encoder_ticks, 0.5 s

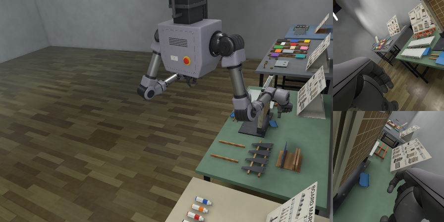R joints -7 16 99 20 -54 -5, 450 -346 186, 2 2 -100, 99 11 2, 30, tips 15 16 109, 24 78 113, 5 44 74, -11 40 66, -27 37 59. L joints -32 10 132 1 -49 1, 350 306 295, 26 10 -96, -96 12 -24, 25, tips 15 -27 124, 22 -67 125, 5 -66 125, -11 -40 66, -27 -38 59. Torso joints 642. Base. Camera -1024 -890 1095, 59 65 -49, 70 -71 -10
1971,2233,3176,2277,1435,1995,30,15,16,109,24,78,113,5,44,74,-11,40,66,-27,37,59,1686,2162,3549,2055,1496,2054,25,15,-27,124,22,-67,125,5,-66,125,-11,-40,66,-27,-38,59,642,0,0,2048

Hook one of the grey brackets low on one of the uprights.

1866,2164,3088,2259,1625,1911,29,15,16,108,24,77,109,5,44,75,-12,40,65,-27,38,59,1685,2163,3549,2055,1497,2055,25,15,-27,124,22,-67,125,5,-66,125,-11,-40,66,-27,-38,59,642,0,0,2048
